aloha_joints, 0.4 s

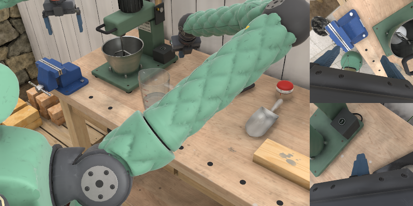R joints -33 124 18 105 102 -35 24, 817 -501 124, 51 12 -85, 16 -99 -4, 0. L joints 106 18 -91 81 -76 97 -117, 843 -50 267, 0 0 -100, 0 -100 0, 110. Torso joints 597. Camera -456 -377 873, 79 0 -61, -5 -100 -7
[1.855, 0.321, -1.581, 1.406, -1.323, 1.688, -2.044, 1.00, -0.580, 2.156, 0.317, 1.840, 1.778, -0.605, 0.421, 0.00, 0.597]

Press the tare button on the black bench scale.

[1.855, 0.322, -1.581, 1.406, -1.323, 1.688, -2.045, 1.00, -0.326, 2.020, 0.106, 1.972, 1.676, -0.730, 0.491, 0.00, 0.597]
